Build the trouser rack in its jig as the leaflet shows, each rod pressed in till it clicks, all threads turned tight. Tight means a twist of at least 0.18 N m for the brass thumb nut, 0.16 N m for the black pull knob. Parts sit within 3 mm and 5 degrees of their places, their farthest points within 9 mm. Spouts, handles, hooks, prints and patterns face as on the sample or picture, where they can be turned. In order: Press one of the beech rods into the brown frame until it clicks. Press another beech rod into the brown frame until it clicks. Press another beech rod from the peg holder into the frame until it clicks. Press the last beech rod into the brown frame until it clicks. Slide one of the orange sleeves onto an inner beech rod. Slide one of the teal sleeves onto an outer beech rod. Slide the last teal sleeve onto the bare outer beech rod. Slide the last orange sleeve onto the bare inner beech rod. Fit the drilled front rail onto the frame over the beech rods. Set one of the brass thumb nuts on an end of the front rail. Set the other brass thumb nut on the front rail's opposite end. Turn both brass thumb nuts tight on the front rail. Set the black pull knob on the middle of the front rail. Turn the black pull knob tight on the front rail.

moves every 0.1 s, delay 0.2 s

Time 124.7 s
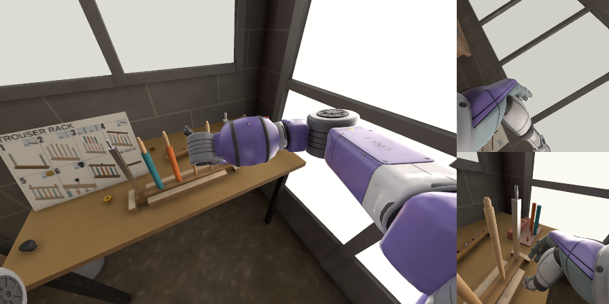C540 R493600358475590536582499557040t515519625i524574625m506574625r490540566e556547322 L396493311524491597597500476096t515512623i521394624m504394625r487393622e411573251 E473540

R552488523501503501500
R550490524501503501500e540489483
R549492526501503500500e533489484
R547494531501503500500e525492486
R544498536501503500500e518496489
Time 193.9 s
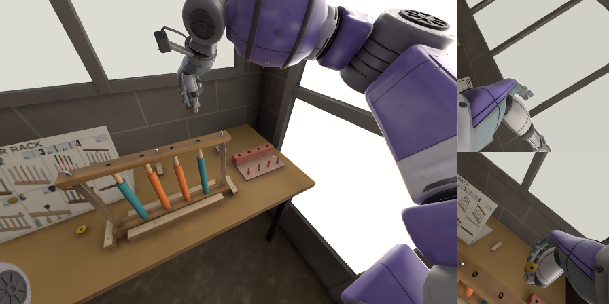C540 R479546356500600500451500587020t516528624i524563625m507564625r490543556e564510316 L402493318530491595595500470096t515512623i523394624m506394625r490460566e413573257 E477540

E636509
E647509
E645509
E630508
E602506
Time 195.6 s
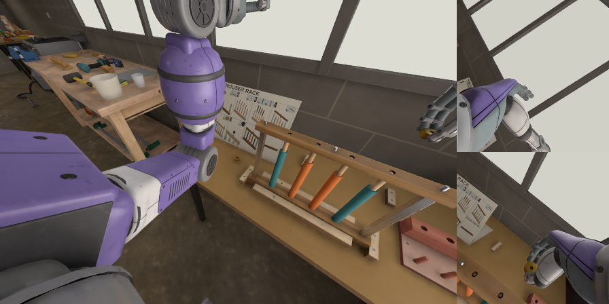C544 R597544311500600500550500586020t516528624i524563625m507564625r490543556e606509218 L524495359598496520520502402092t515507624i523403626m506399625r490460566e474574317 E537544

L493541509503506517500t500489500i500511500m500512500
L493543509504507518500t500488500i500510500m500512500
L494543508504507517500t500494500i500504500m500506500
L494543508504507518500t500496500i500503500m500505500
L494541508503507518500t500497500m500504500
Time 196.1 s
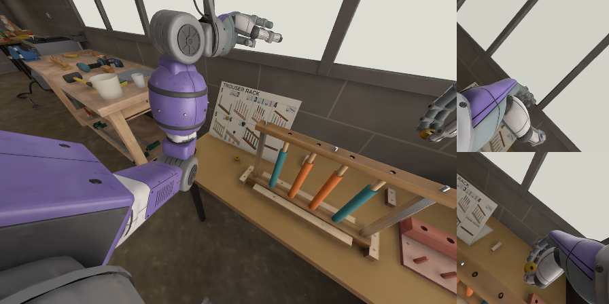C544 R597544311500600500550500586020t516528624i524563625m507564625r490543556e606509218 L522515362597519511509511401056t515490624i524420626m506417625r490460566e462581315 E537544

Rt501514496 L495539508503507518500t500491499i499506499m500505499r500500499
L495540508503507517500t500499500i500501500m500501500r501500500
L495540508504507518500t500501500r501500500
L495540508504506518500r500500501
L496539508504506517500t500501500r499500500
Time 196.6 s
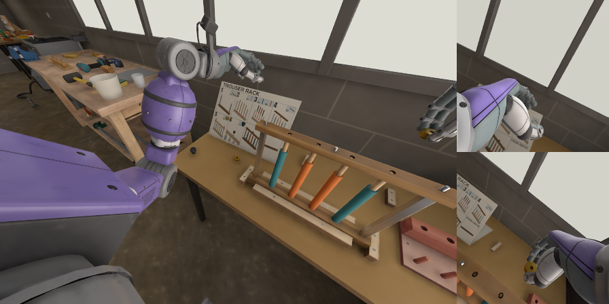C544 R597544311500600500550500586020t516528624i524563625m507564625r490543556e606509218 L518537366587549502492518402042t515481624i523425625m506423625r490460566e448584312 E537544

L496539508503507517500
L496538507503507518500
L496539507504506518500
L496541507504506518500
L496541507504507517500
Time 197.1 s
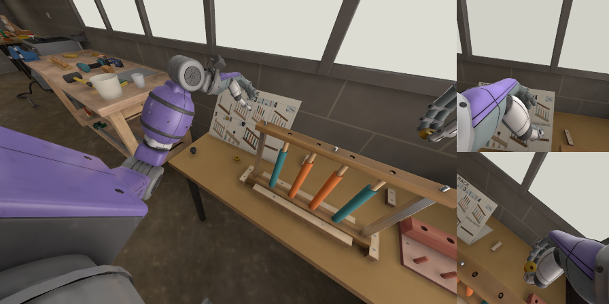C544 R597544311500600500550500586020t516528624i524563625m507564625r490543556e606509218 L515561370565576496472518406046t515484624i524423626m506422625r490460566e438582311 E537544

L496540507504507517500
L496541508504506518500
L496543508503506518500
L496544508503507518500
L496545508504507518500
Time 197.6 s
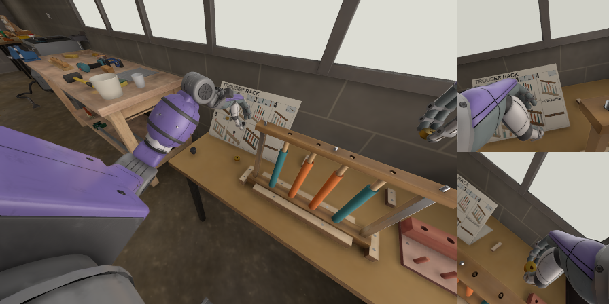C544 R597544311500600500550500586020t516528624i524563625m507564625r490543556e606509218 L512584374537593495456513411046t515484624i524423626m506422625r490460566e435581311 E537544

L496547507504507517500
L497548506504506515500
L497550506503505514500
L498547504502504510500
L499539502501502505500
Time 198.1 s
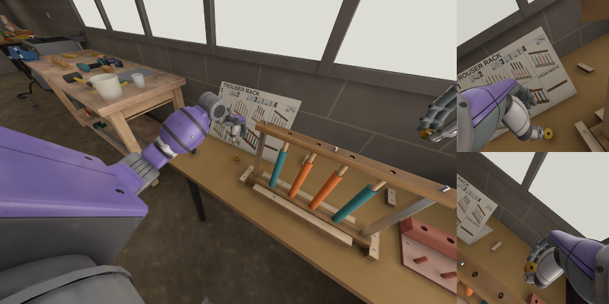C544 R597544311500600500550500586020t516528624i524563625m507564625r490543556e606509218 L509605377510599498444504417046t515484624i524423626m506422625r490460566e437581311 E537544

L499529500
L500520500
L500510500501500500500
hold
hold
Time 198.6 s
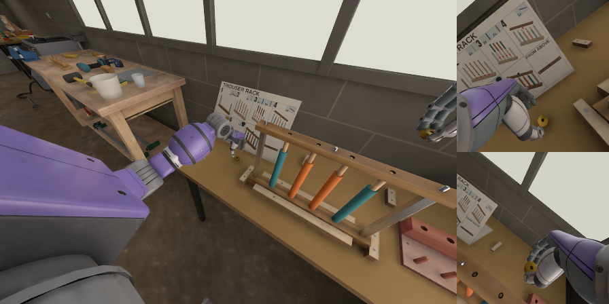C544 R597544311500600500550500586020t516528624i524563625m507564625r490543556e606509218 L508625379500600500441500419046t515484624i524423626m506422625r490460566e439585309 E537544

hold
hold
L500508501
L501516501t500497500i500503500m500503500
L501518500i500502500m500501500
L500514501t500492499i500504499m500503499r500500498
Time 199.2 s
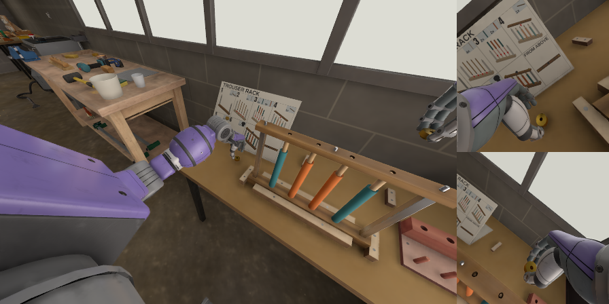C544 R597544311500600500550500586020t516528624i524563625m507564625r490543556e606509218 L508627379500600500441500419046t515484624i524423626m506422625r490460566e439585308 E537544

L500512500t500499500i500501500m501500500r501500500
L500510500t500496500i500503500m500503500r501500500
L500506500t500501500i500501500m500501500r500500501
Lt500497500i500501500m500501500
Lt500501500i500499500m500501500
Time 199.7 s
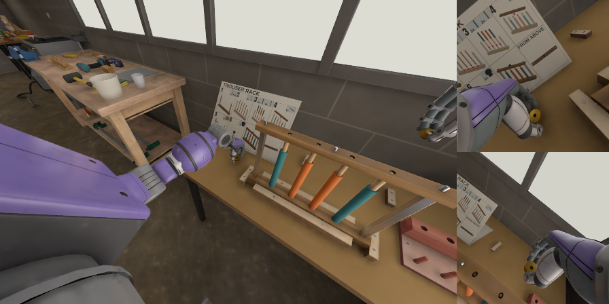C544 R597544311500600500550500586020t516528624i524563625m507564625r490543556e606509218 L508634379500600500441500419037t515478624i524428625m506426625r490460566e441587307 E537544

L500500500t500499500i500502500m500502500
Lt500496500i500505500m500504500
Lt500496500m500504500
Li500505500m500504500
Lt500497500i500505500m500504500
Lt500497500i500505500m500504500
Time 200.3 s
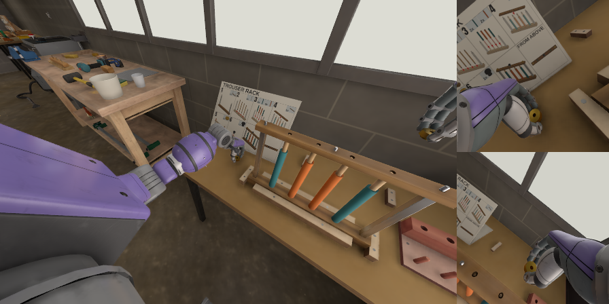C544 R597544311500600500550500586020t516528624i524563625m507564625r490543556e606509218 L508634379500600500441500419028t515474624i524432625m506430625r490460566e441587307 E537544

Lt500497500i500505500m500504500
Lt500501500i500499500m500504500
Li500499500m500505500
Lt500496499i499503499m500500499
Lt501489498i499507499m500501499r500500498
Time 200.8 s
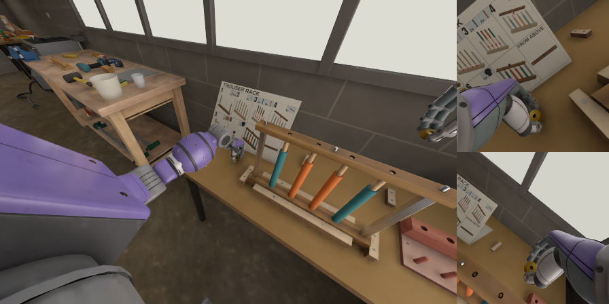C544 R597544311500600500550500586020t516528624i524563625m507564625r490543556e606509218 L508634379500600500441500419023t515474624i524436626m506435625r490460566e441587307 E537544

Lm500501499r500500497
Lt501490498m500504499r500500497
Lt501490498i499506498r500500497
Li499507498r500500497
Lm500504498r500500497
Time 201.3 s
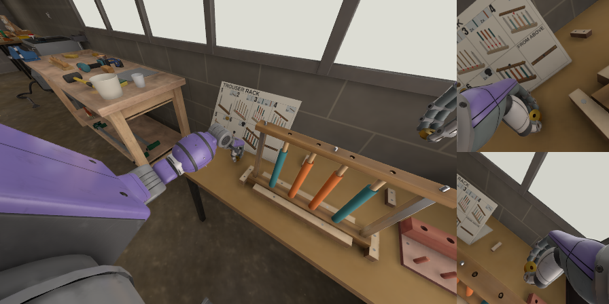C544 R597544311500600500550500586020t516528624i524563625m507564625r490543556e606509218 L508634379500600500441500419021t515472624i524437626m506435625r490460563e441587307 E537544

Lt501489497r500499497
L500499500m500504498r500499497
L500493500t501488497
L500484500i499507498r500499498
L500472500m499505499
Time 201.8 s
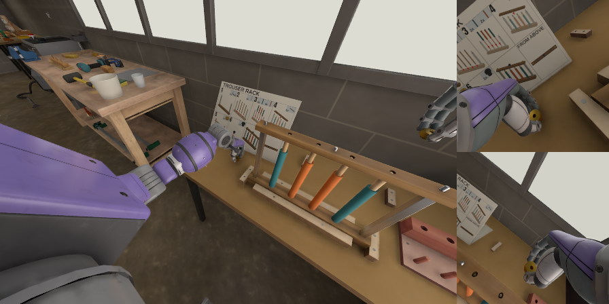C544 R597544311500600500550500586020t516528624i524563625m507564625r490543556e606509218 L508634379500600500441500419021t515472624i524437626m507436625r490459558e441587307 E537544

L500464500t501488497r500499499
L500455500r500499499
L501449500t501486496i498508497m500506497
L501446500
L500446500m500505498
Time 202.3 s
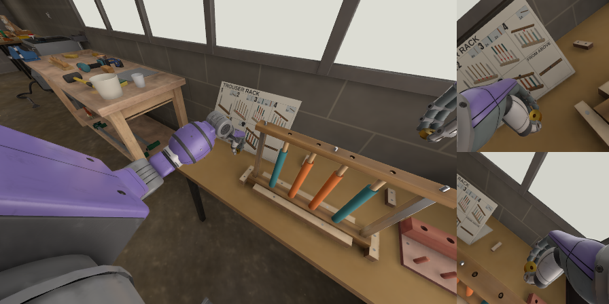C544 R597544311500600500550500586020t516528624i524563625m507564625r490543556e606509218 L508616379500600500441500419021t515472624i524437626m506436625r490457556e439582311 E537544

L500445500i499508498
L501445500
Rt500514496i499496499m499491496 L501446500
L501445500
L501445500
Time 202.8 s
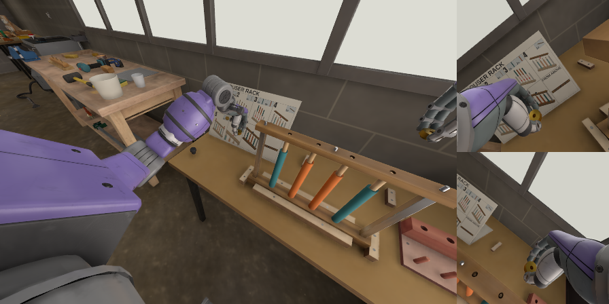C544 R597544311500600500550500586020t516528624i524563625m506564625r490543556e606509218 L509588379500600501441501419020t515472624i524437626m506436625r490457556e442572319 E537544

L501446499
L501447499
L501449500
L501455500
L500461500
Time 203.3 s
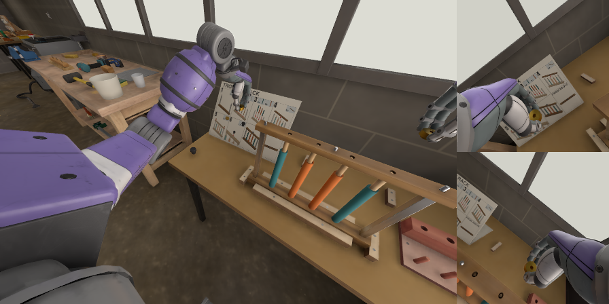C544 R597544311500600500550500586020t516528624i524563625m506564625r490543556e606509218 L509560379500600500441500419020t515472624i524437626m506436625r490457556e449559327 E537544

L500471500
L500481500e501485504
L500491500e498489503
hold
L500500500
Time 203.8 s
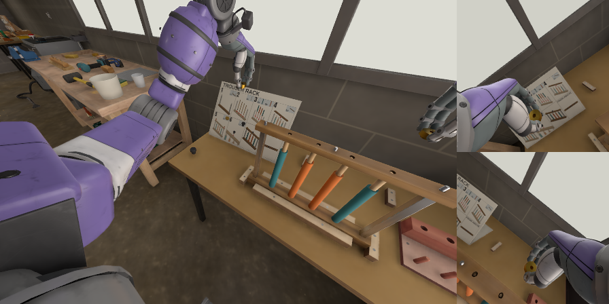C544 R597544311500600500550500586020t516528624i524563625m506564625r490543556e606509218 L509544379500600500441500419020t515472624i524437626m506436625r490457556e452549330 E537544

Rt499514496m500492497
R500499500 L500499500
R500493500e501506502 L500493500e502495499
R499484499501500499500e502508505 L499484499e503487498
R499476499e500505506 L499475499501500499500e503478496
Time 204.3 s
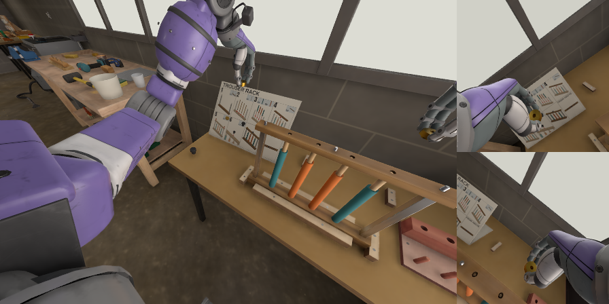C544 R597544311500600500550500586020t516528624i524563625m506564625r490543556e606510218 L509544379500600500441500419020t515472624i524437626m506436625r490457556e452549331 E537544

R499470499e497498506 L500470499e503472495
R500469499501500500500e495492505 L500468499e503470494
R500473499e494490504 L499473499501500500500e502472494
R500478500e493489503 L499478500e500475493
R499478500e491488502 L500478500e500474492
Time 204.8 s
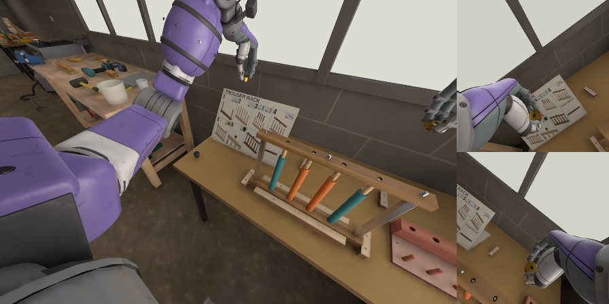C544 R600541315501600502550498586020t515529624i524563625m506564625r490543556e608521225 L512541382501600502441502419020t515472624i524437626m506436625r490457556e456548332 E537544

R499480500e490489502 L500480500e501474491
R500482500e488491502 L500482500e501475489
R501488501499500500500e486493502 L501488501499500501500e501477487
R502497502e485499503 L502497502e502482487
R502507502498500501500e491509505 L502507502498500501500e502495492
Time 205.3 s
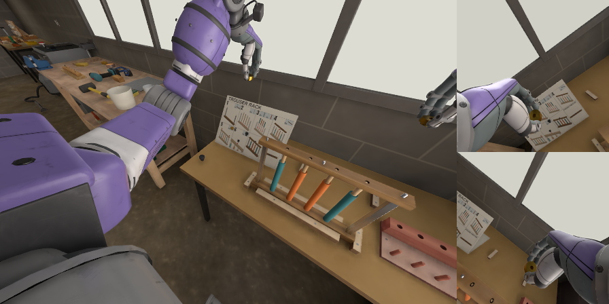C544 R605543322501600502550498586020t515529624i524563625m506564625r490543556e607528234 L517543390501600502441502419020t515472624i524437626m506436625r490457556e462547334 E537544

R501508502 L501507501
hold
hold
hold
L500498499
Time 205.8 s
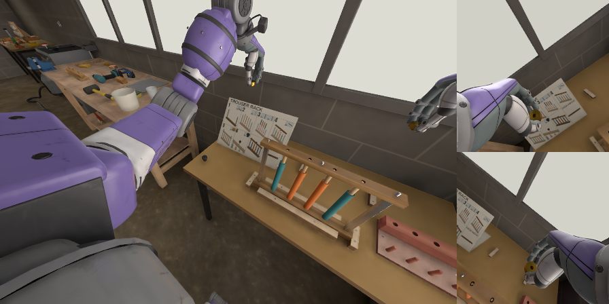C544 R607549325500600500550501586020t515529624i524563625m506564625r490543556e606533237 L519548392500600499441500419020t515472624i524437626m506436625r490457556e464549334 E537544

L503499499500499500500t502487497i498509497
R500498500 L508499495500498500500
L514498491501497500500e502497501
L520498487501496500500e501494501
L524499483500494500500e502492501
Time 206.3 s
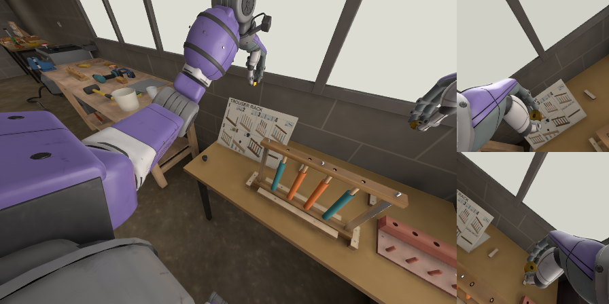C544 R607548325500600500550500586020t515529624i524563625m506564625r490543556e606533237 L522548390500600500443500418020t515472624i523438626m506436625r490457556e465548334 E537544

L528501478500492500500e504491501
L530504476500490500500e505490501
L530507474500488500500e506488501
L529509472499486499500e507485501
L527513471499484499500e508484501
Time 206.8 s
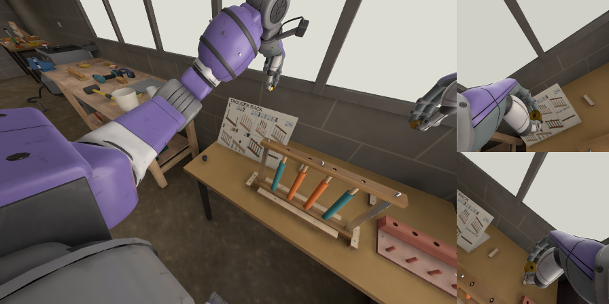C544 R607548325500600500550500586020t515529624i524563625m506564625r490543556e606533237 L536550380499600500456500410020t515472624i523438626m506436625r490457556e467543335 E537544

L523516473500482500500e510482501
L518519475500480500500e511481500
L513522476500477499500e512479499
L507524479500475499500e512479498
L501526484499474500500e512480497
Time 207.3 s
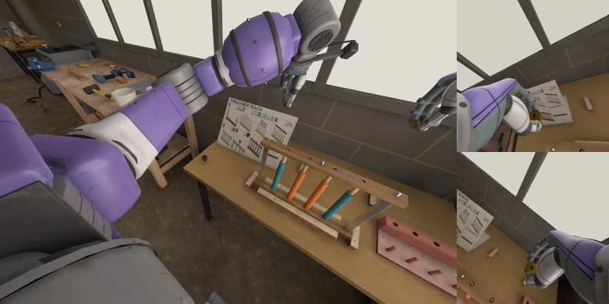C544 R607548325500600500550500586020t515529624i524563625m506564625r490543556e606533237 L547559365500600500489500401020t515472624i523438626m506436625r490457556e473534335 E537544

L495525488499474500500e511481497
L490523493500473500500e509482497
L485522497500474500500e507485497
L482520500500475500500e504486497
L481515502500478500500e501487498
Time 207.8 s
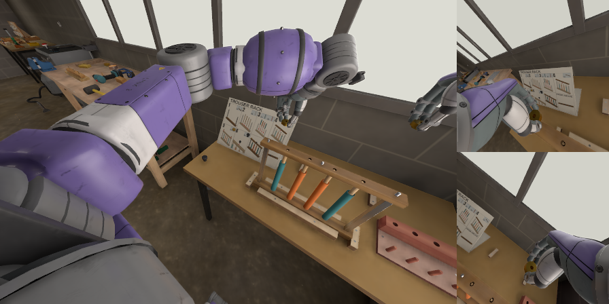C544 R607548325500600500550500586020t515529624i524563625m506564625r490543556e606533237 L545571360500600500531500405020t515472624i523438626m506436625r490457556e477526334 E537544

L482512503500481500500e500491499
L485508504500486500500e499493499
L490504503500491500500e499495499
L495502501e500498500
hold
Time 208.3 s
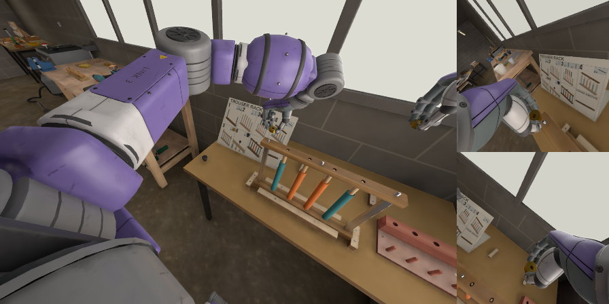C544 R607548325500600500550500586020t515529624i524563625m506564625r490543556e606533237 L536578362500600500562500421020t515472624i523438626m506436625r490457556e478520333 E537544

L500499500500500500500
hold
hold
R500503498500498500500 L500504500
R501507496500495500500 L500510501
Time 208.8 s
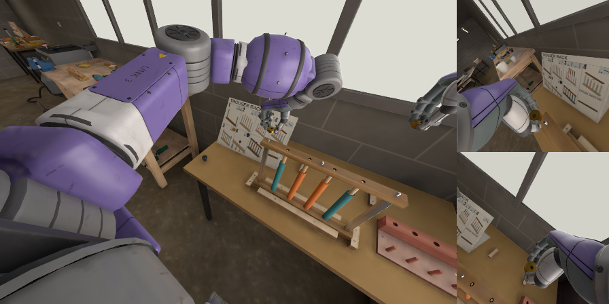C544 R607548325500600500550500586020t515529624i524563625m506564625r490543556e606533237 L536578361500600500563500422020t515472624i523438626m506436625r490457556e477520333 E537544

R503512492500491500500 L501515501t500486496
R504516488500488500500 L501514501500499500500
R504522486500485500500 L500510500
R504524484500482500500 L500504500
R505526483500480500500 L500501500
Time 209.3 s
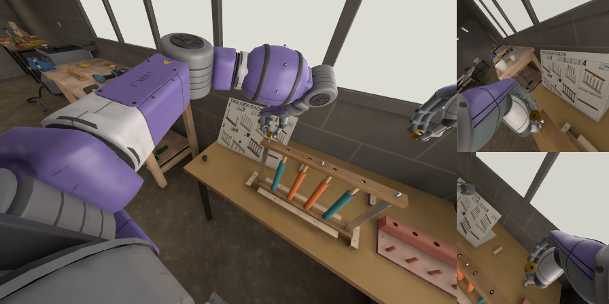C544 R608553321500600500538500593020t515529624i524563625m506564625r490543556e608537232 L536584362500600500563500423020t514472624i523438625m506436625r490457556e478523333 E537544

R505526482500480501500
R505528482500480501500
R505526483500480500500 Lt503486496
R505526484500481500500
R504525485500483500500
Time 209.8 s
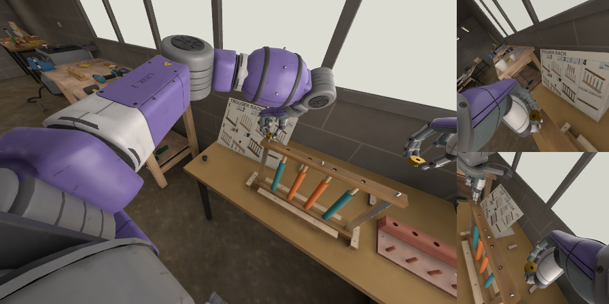C544 R611569311500600500499500600020t515529624i524563625m506564625r490543556e612547218 L536584362500600500563500423020t514472624i523438625m506436625r490457556e478524334 E537544

R504524488500486500500
R503523492500490500500
R501521495499494501500
R500519497499497500500
R500512499500499500500
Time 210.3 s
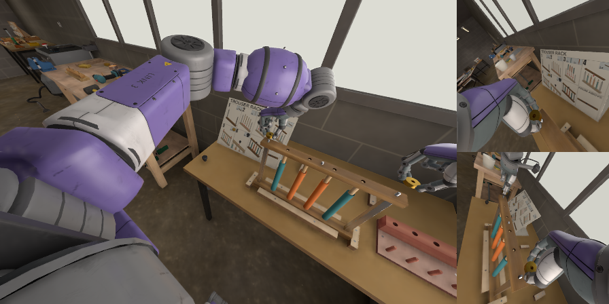C544 R613581306500600500477500597020t515529624i524563625m506564625r490543556e611552212 L536584362500600500563500423020t515472624i523438625m506436625r490457556e478524334 E537544

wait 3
R500500500
hold
hold
L500500500t501487496
L500502500
L500505500
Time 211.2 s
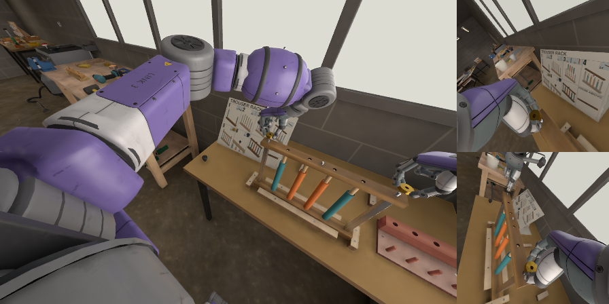C544 R613584305500600500476500597020t515529624i524563625m506564625r490543556e611554212 L536584362500600500563500423020t515472624i523438625m506436625r490457556e478524334 E537544

L500505500
L500504500
L500503500
L500503500
L500503500
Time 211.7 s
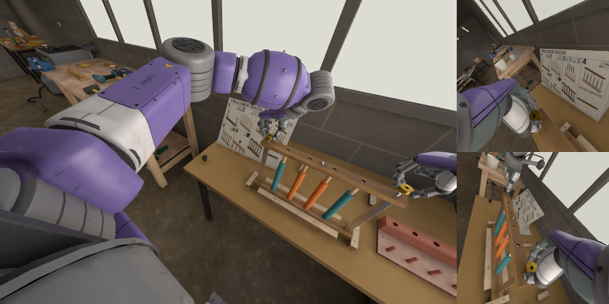C544 R613584305500600500476500597020t515529624i524563625m506564625r490543556e611554212 L536586362500600500563500423020t515472624i523438625m506436625r490457556e478525334 E537544

L500503500
L500502500
L500502500
L500503500
L500503500
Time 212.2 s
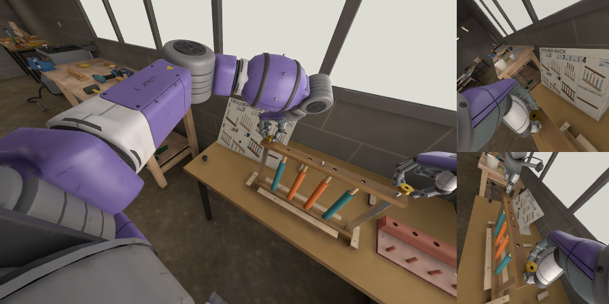C544 R613584305500600500476500597020t515529624i524563625m506564625r490543556e611554212 L536588362500600500563500423020t515472624i523438625m506436625r490457556e479526334 E537544

L500503500
L500503500
L500500500
hold
hold
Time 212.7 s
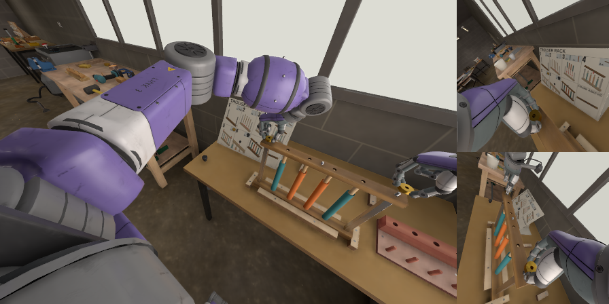C544 R613584305500600500476500597020t515529624i524563625m506564625r490543556e611554212 L536589362500600500563500423020t514472624i523438625m506436625r490457556e479526334 E537544

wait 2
L500500500
hold
R500501500i499495499
R500504500
R500505499
R500504499
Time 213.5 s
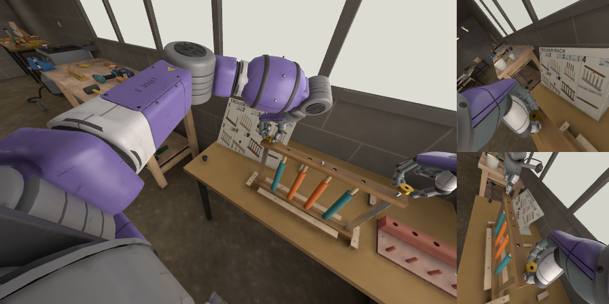C544 R613585305500600500476500597020t515528624i524563625m506564625r490543556e611554212 L536589362500600500563500423020t514473624i523438625m506436625r490457556e479526334 E537544

R500503500
R500503500
R500503500
R500502500
R500502500
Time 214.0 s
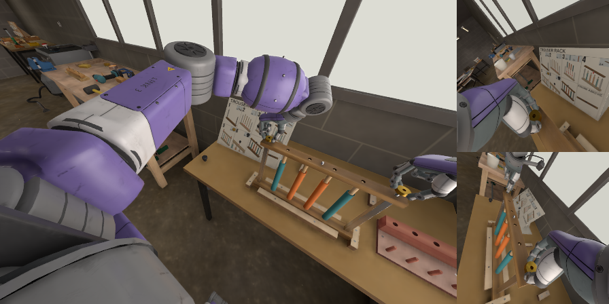C544 R613587305500600500476500597020t515528624i524563625m506564625r490543556e611555211 L536589362500600500563500423020t514473624i523438625m506436625r490457556e479526334 E537544

R500503500
R500504500
R500504500
R500503500
R500503500
